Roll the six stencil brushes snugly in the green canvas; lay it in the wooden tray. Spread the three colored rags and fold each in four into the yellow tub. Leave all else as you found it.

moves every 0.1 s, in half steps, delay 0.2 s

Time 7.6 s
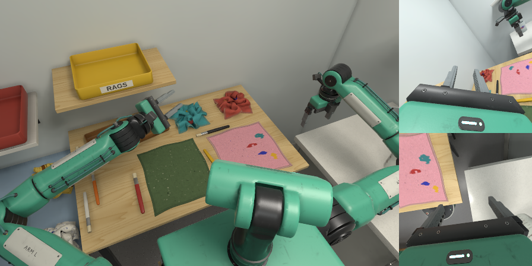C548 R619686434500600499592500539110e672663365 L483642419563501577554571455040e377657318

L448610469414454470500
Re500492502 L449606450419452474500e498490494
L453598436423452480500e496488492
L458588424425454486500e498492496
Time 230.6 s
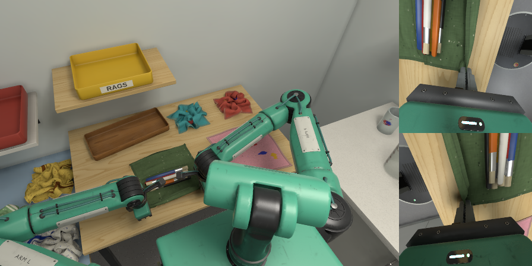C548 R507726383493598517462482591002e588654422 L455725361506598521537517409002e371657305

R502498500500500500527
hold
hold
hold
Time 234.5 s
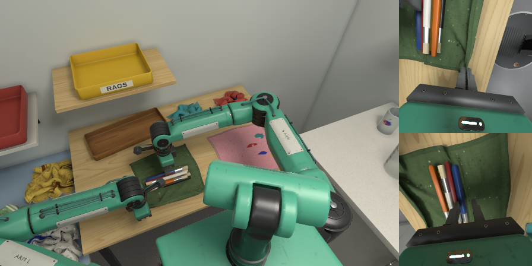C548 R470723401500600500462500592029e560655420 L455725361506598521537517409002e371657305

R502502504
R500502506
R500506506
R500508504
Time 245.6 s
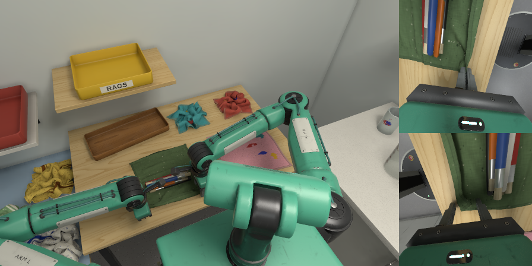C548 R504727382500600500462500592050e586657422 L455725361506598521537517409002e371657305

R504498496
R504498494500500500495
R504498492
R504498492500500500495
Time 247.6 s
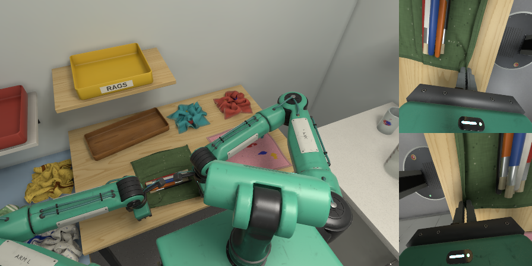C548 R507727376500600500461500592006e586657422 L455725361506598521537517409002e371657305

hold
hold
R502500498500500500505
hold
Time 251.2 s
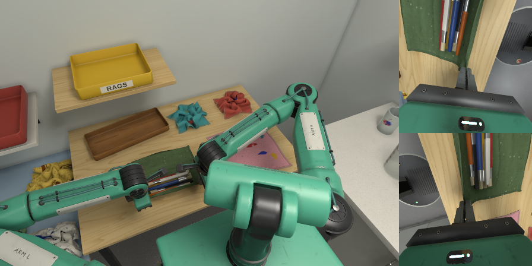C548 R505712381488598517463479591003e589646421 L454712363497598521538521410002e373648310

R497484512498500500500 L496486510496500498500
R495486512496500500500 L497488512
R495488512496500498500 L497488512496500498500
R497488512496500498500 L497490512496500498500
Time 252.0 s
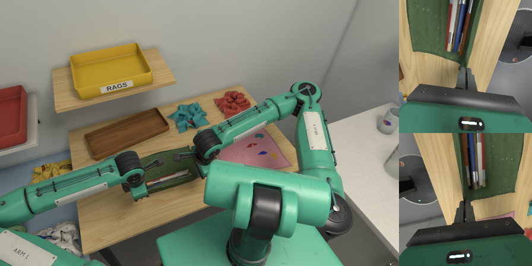C548 R503708386489599512462485591003e592645421 L452708368500599515538514409002e374646310

R495492514494500498500 L495494514494500496500
R495494516494500498500 L495494512494500498500
R497496514494500496500 L495496512494500498500
R497496514494500496500 L497496512494500498500e504496510
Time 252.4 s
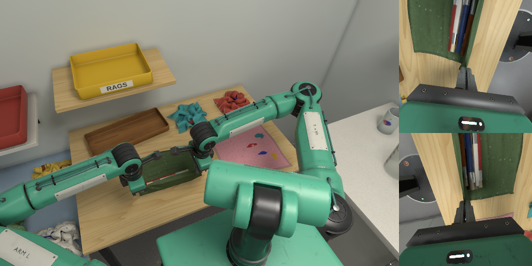C548 R501706390491599507461490592003e592645421 L450706371502599510538509408002e374646311

R496496510 L496498510496500498500e504494508
R498498506498500498500e498496500 L498498506498500498500
hold
hold
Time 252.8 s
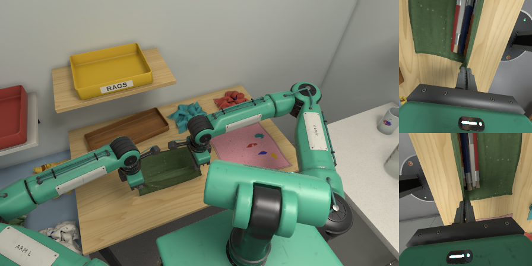C548 R500706393494600502461495592003e592646421 L449706374503600506538504408002e375645313

hold
hold
R502498500498500500500 L502498500498500500500
R500498502 L500496502496500500500
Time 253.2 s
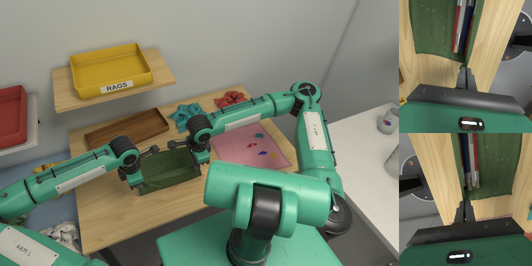C548 R500706393494600502461496592003e591645421 L449706375504600506538504408002e375645313

R498496506496502500500 L498494504494500498500
R496496510492502498500 L496496508492500496500
R497496512490500496500 L497498512490500496500
R497498514490500496500 L497498514488500497500
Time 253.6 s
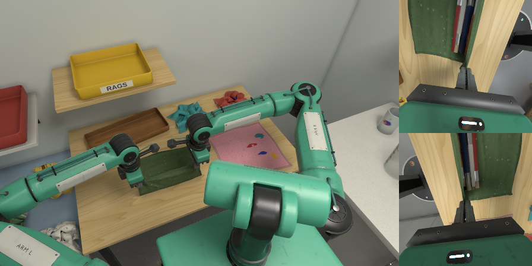C548 R499705394494600500462498592003e592645421 L449706375504600503539501408002e376645314

R497500514490500496500 L497500512488500497500
R495502514488500495500 L495500512490500496500
R495502512488500495500 L495500512490500495500
R495502512488500495500 L495502512490500495500
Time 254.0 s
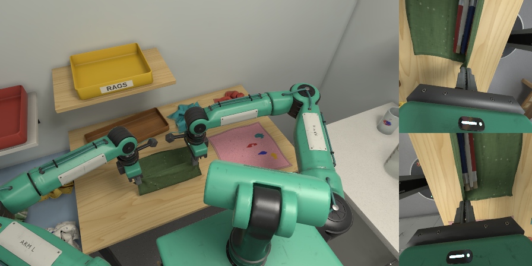C548 R498705398497600492462506592003e591647421 L448706378507600494538492408002e377646317

R497502512490500495500 L497504512490500496500
R497504512490500495500 L496506510488500497500
R497506512488500497500 L495506510488500497500
R497508512490500496500 L496506510490500496500
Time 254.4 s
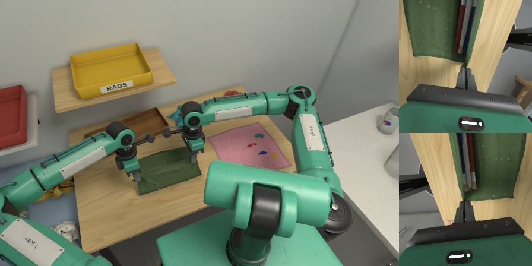C548 R497706401501598483462516591003e589649421 L446706381511598486538483409002e378647320

R496506510490500496500 L496506510492500496500
R498504506494500496500 L498504506494500496500
R500504504496500496500 L498502502496500498500
L500500500
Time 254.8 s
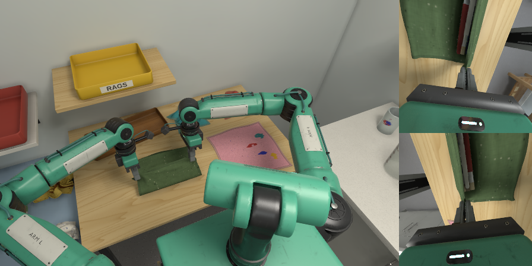C548 R496708404504597474463525589003e587652422 L445708384514597478537475411002e380649323

hold
hold
hold
R500500502496500500500 L500500502496500498500
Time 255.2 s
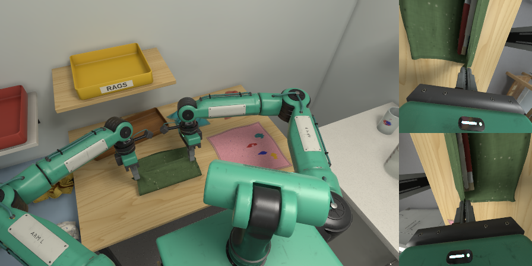C548 R495708404506596473463528589003e586653422 L445709385515596476537473411002e380649324

R498504504494500498500 L498502504494500496500
R498508508492500496500 L498506508490500496500
R496508508488500495500e482508501 L496508508488500495500e511508519
R496510508488500495500 L496508508488500495500e513506521
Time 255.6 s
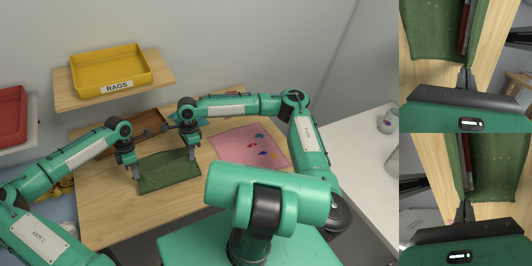C548 R495709405506595470464531588003e585654422 L445709386517595473536469412002e381650325

R496510506488500495500 L496508508488498495500
R498510506488500495500 L498510506488500495500
R498510508488500495500 L498510506488500495500
R498514508486500495500 L498512506486500495500
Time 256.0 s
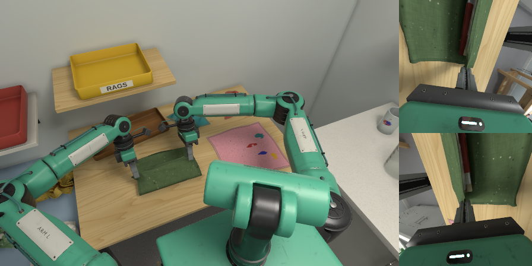C548 R494712407510591460465541585003e582656422 L444712388521591464535459416002e383652328

R498514506486500495500 L498512506486500495500
R500514504486500495500 L498514504486500495500
R500512502486498495500 L500512502488500495500
R500512500488500495500 L500512500488500495500
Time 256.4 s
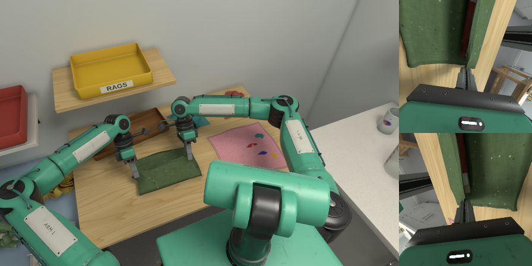C548 R493715409514586451467551580003e578660422 L443714390524586455533449421002e385655332

R500512500490500495500 L500512500490500496500
R502510500494500496500 L500508500492500498500
R502506500496500498500 L502506498496500498500
R502502498498500498500
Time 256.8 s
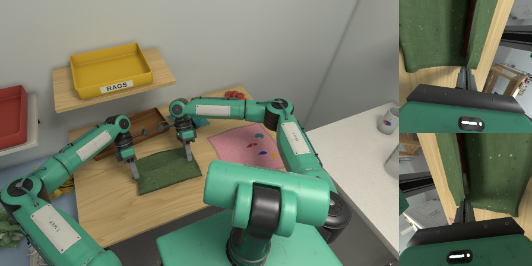C548 R493718410517581444469559575003e575664422 L443717390527581448531441425002e387658335

Re494498498
hold
hold
hold
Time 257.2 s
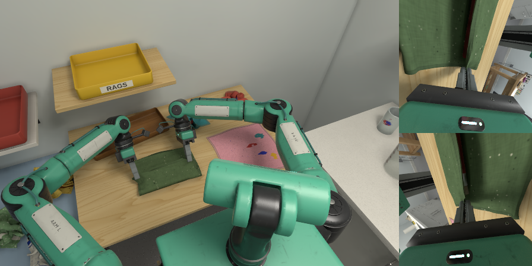C548 R493718410518580442470560574003e574665422 L443718390528580447531440426002e388659336

hold
L500496500
hold
hold
hold
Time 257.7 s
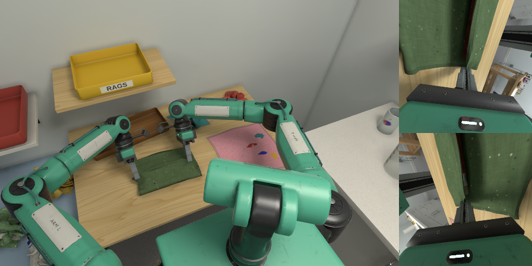C548 R493718410518580442470560574003e574664422 L443718390528580447531440426002e388659336

R502502500498500500500 L502502498498500500500
R504506500496500498500 L502506498496500498500
R504510498494500498500 L502510498494500498500
R504512498494500498500 L502510498494500498500
R504512498496500498500 L502512496494500498500
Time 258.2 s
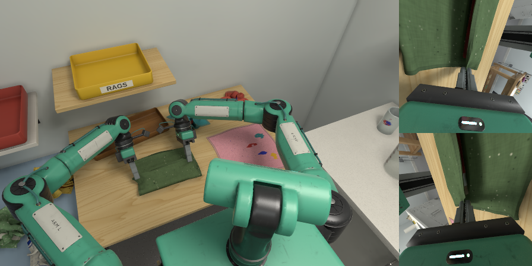C548 R493719410518579441470561573003e574665421 L443719390528579446530439427002e388659336

R504512498496500498500 L502512494494500498500
R502512496496500498500 L502510494494500498500
R502512496496498498500 L502508496496500498500
R504508496496498498500 L502508496
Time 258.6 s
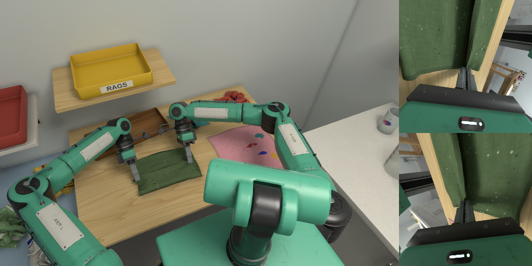C548 R493722410519576438471565570003e573668421 L443722390530576442529435430002e389662338

R504504496 L502506496498500500500
hold
R502500498
hold
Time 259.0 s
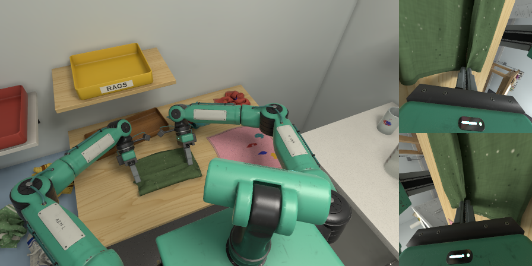C548 R494724409521574436471567568003e572670421 L443724389530574440529433432002e390664338

hold
R502498498500500498510 L502498498500500500510
R502498498500500498509
R502498498500500500500
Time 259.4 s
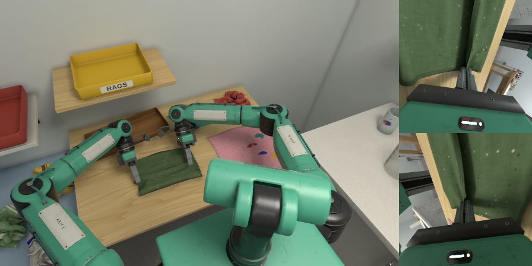C548 R494724409521574436471567568003e572670421 L443724389530574440529433432002e390664338

hold
R502498500 L500498498
R498498502 L498496502
R496496506 L496494506502500500500
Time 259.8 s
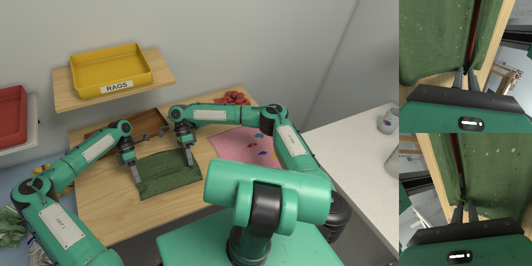C548 R494724409521574436471567568013e572670421 L443724389530574440529433432012e390664338

R497494512502502500500 L497494512504500500500
R495494516506502502500 L495494514506500502500
R495496516508500504500e490490500 L495494516506500502500
R495496514508500504500e492490500 L495494514506500502500
